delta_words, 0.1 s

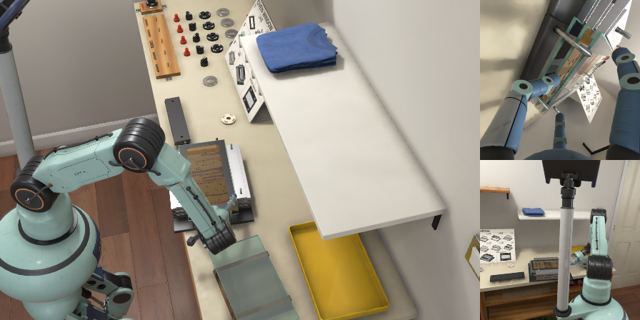R -127 1425 1106, -13 60 79, -10 -80 59, 99, tips 0 -8 146, 71 41 147, -71 41 147. Base. Camera 1491, -2 73 68, 100 3 0

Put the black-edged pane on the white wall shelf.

R left 1 away 11 close 1i500500500m500500500 B500500500
